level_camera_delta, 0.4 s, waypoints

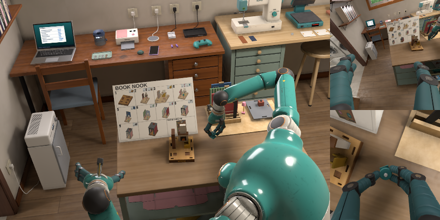R 160 1219 1441, -12 98 13, 88 5 47, 18, tips 0 -18 145, 12 17 147, -12 17 146. L -277 881 875, -16 43 89, 96 26 4, 126, tips 0 75 145, 12 -74 147, -12 -74 147. Base. Camera 2152, -4 59 80, 100 7 0

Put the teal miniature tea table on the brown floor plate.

R427495431502549507485t500508497i500493498m500493498 L500500500
